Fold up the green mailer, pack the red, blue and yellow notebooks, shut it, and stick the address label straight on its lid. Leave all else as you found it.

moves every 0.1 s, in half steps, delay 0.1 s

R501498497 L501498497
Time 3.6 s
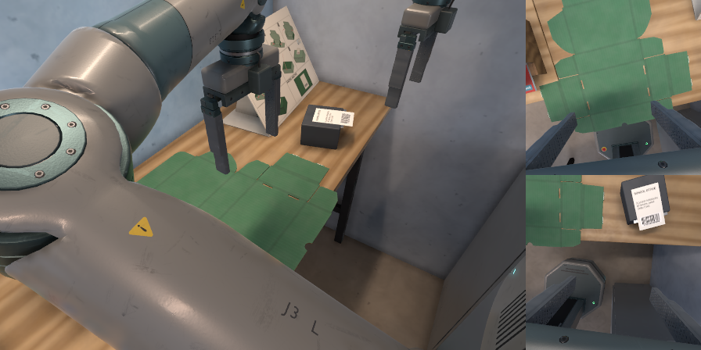C542 R572582404500600500563500578128e652530430 L490589365500600500563500578128e464533284

B495501504
B482503514
R502496493 B467505525
B460507530
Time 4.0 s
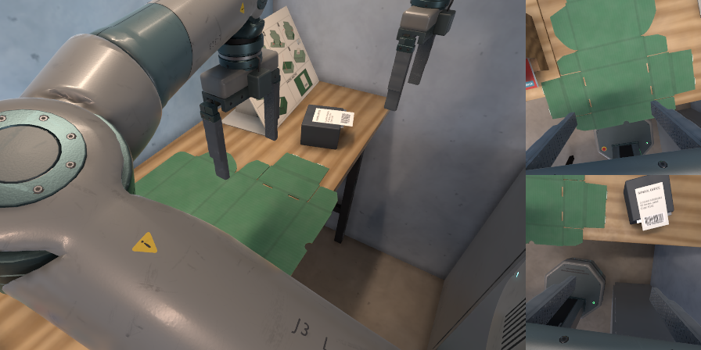C542 R572583399500600499560500580128e651530427 L491589357500600499560501580128e469532274

B464507526
B478504516
L493508509
hold
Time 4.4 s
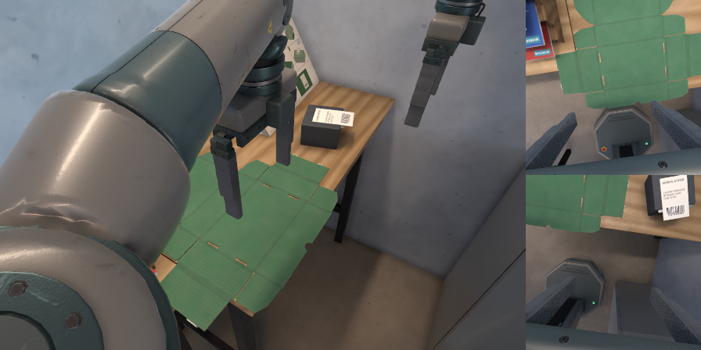C542 R574581386500600501555500583128e650530421 L496587340500600501555500583128e476532259

hold
hold
hold
hold
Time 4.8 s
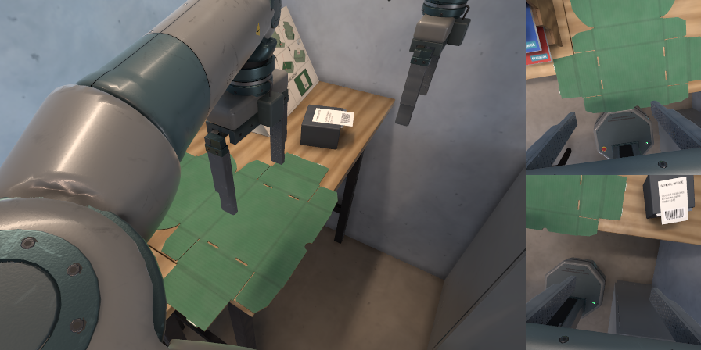C542 R572582389500600500555500583128e649530422 L494589343500600499555500583128e476533260

hold
hold
hold
hold
